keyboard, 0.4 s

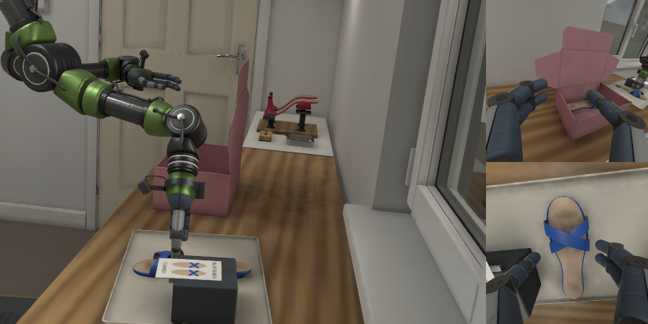R -90 490 1094, -1 100 0, -4 0 100, 83, tips 0 -50 145, 12 51 147, -12 51 147. L -204 286 1807, 87 9 -49, -49 0 -87, 59, tips 0 39 145, 12 -38 146, -12 -38 146. Base. Camera 555, 2 27 96, 100 -9 0

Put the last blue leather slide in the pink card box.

R> a1 f23 w1 x4 thumb 0 -1 1 middle 0 -1 0
